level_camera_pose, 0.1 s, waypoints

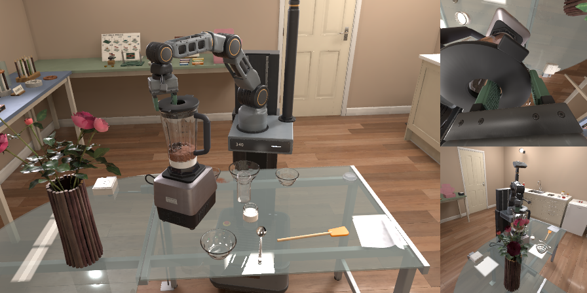R -212 428 1195, 0 100 1, -94 0 -35, 54. Base. Camera 927, -1 45 89, 100 3 0
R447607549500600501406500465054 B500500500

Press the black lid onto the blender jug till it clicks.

R447609549500600500407500464045
